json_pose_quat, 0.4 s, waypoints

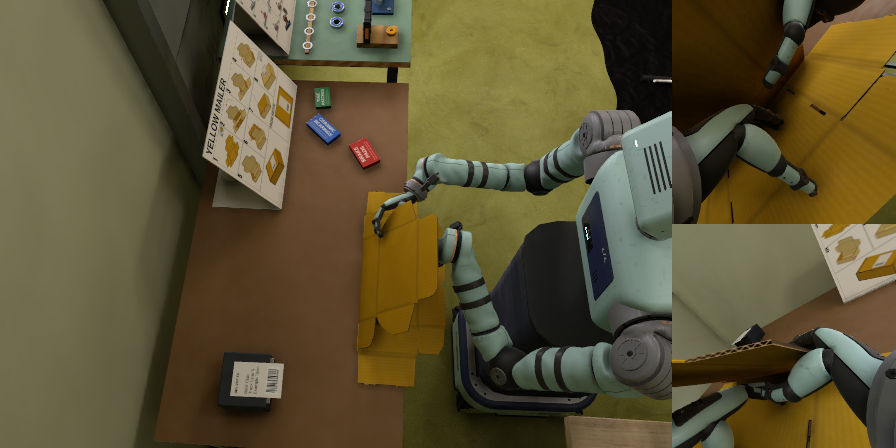R 494 -124 900, 5 98 -18, 99 -7 -8, 44, tips 13 11 105, 18 68 105, 4 66 105. L 444 -67 837, -4 1 -100, -99 15 4, 81, tips 13 11 103, 18 -89 104, 3 -90 105. Base. Camera 556 455 2183, 5 -42 -90, -100 -4 -4
{"right": {"position": [0.494, -0.124, 0.900], "rotation": [0.459, -0.577, -0.506, -0.449], "gripper": 0.044, "thumb": [0.013, 0.011, 0.105], "index": [0.018, 0.068, 0.105], "middle": [0.004, 0.066, 0.105]}, "left": {"position": [0.444, -0.067, 0.837], "rotation": [0.011, 0.651, -0.759, -0.016], "gripper": 0.081, "thumb": [0.013, 0.011, 0.103], "index": [0.018, -0.089, 0.104], "middle": [0.003, -0.090, 0.105]}, "base": [0.000, 0.000, 0.000]}

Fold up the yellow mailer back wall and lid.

{"right": {"position": [0.476, -0.123, 0.884], "rotation": [0.407, -0.531, -0.549, -0.501], "gripper": 0.041, "thumb": [0.013, 0.010, 0.105], "middle": [0.004, 0.063, 0.105]}, "left": {"position": [0.444, -0.066, 0.830], "rotation": [0.021, 0.651, -0.758, -0.027], "thumb": [0.013, 0.010, 0.103], "middle": [0.004, -0.088, 0.107]}, "base": [0.000, 0.001, 0.000]}
